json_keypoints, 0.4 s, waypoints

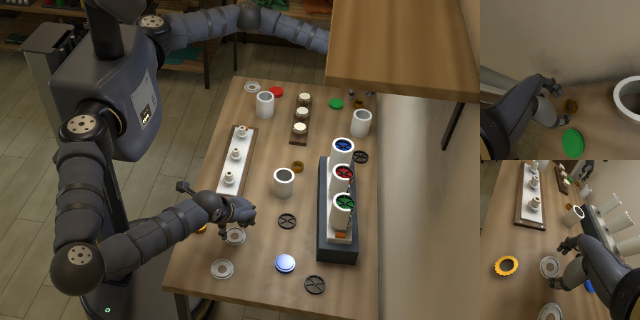R 401 -184 46, 1 1 -100, 50 87 1, 63, tips 15 8 124, 24 86 125, 6 86 125, -10 41 66, -22 39 60. L 703 447 52, 0 0 -100, -87 -50 0, 46, tips 15 -17 125, 24 -77 125, 7 -77 125, -10 -40 66, -22 -39 60. Base. Camera 572 -934 1075, -14 69 -71, 98 21 0
{"right": {"points": [399.4, -185.5, 165.7, 379.9, -220.4, 45.1, 421.1, -148.3, 46.2], "thumb": [15.1, 7.7, 124.5], "index": [23.5, 85.7, 125.4], "middle": [6.0, 85.9, 125.2], "ring": [-9.8, 40.7, 65.9], "little": [-21.7, 39.3, 59.6]}, "left": {"points": [703.9, 446.2, 172.4, 675.0, 430.4, 52.4, 731.8, 463.3, 52.3], "thumb": [14.7, -16.5, 124.6], "index": [23.7, -77.1, 125.1], "middle": [6.6, -77.3, 125.0], "ring": [-9.7, -40.2, 66.0], "little": [-21.5, -39.2, 59.8]}, "base": [0.0, 0.0, 0.000]}

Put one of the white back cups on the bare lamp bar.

{"right": {"points": [400.5, -185.0, 132.0, 381.3, -219.5, 11.5, 421.9, -148.4, 12.6], "thumb": [15.2, 10.1, 124.5], "index": [23.5, 83.8, 125.4], "middle": [6.0, 84.0, 125.2], "ring": [-9.8, 40.9, 66.1], "little": [-21.6, 39.3, 59.7]}, "left": {"points": [704.6, 447.4, 141.7, 676.0, 431.9, 21.7, 731.9, 464.4, 21.6], "thumb": [14.9, -18.7, 124.4], "index": [23.6, -75.3, 125.1], "middle": [6.6, -75.4, 125.0], "ring": [-9.8, -40.6, 66.3], "little": [-21.4, -39.3, 59.7]}, "base": [-0.1, 0.0, 0.000]}
